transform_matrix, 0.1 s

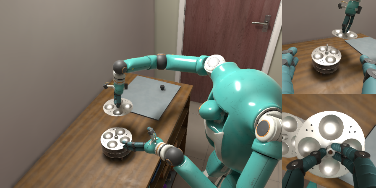R 542 -326 195, 12 -3 -99, -6 -100 2, 9, tips 0 -13 145, 12 12 146, -12 14 147. L 487 -24 220, 47 -85 -25, -87 -49 1, 126, tips 0 75 145, 12 -74 147, -12 -74 147. Base. Camera 627 840 1091, -15 -80 -58, -98 20 -3
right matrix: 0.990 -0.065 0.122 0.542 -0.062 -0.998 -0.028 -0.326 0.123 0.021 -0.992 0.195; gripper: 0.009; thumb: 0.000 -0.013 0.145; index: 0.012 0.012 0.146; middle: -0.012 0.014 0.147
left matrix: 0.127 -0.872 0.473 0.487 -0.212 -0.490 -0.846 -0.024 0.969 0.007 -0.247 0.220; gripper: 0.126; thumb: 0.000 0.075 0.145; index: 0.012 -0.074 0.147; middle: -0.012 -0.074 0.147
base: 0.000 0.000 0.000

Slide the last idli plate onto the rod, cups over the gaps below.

right matrix: 0.991 0.057 0.124 0.555 0.060 -0.998 -0.013 -0.276 0.123 0.021 -0.992 0.200; gripper: 0.000; thumb: 0.000 -0.002 0.141; index: 0.012 0.005 0.143; middle: -0.012 0.002 0.142
left matrix: 0.127 -0.872 0.472 0.487 -0.212 -0.489 -0.846 -0.024 0.969 0.007 -0.247 0.220
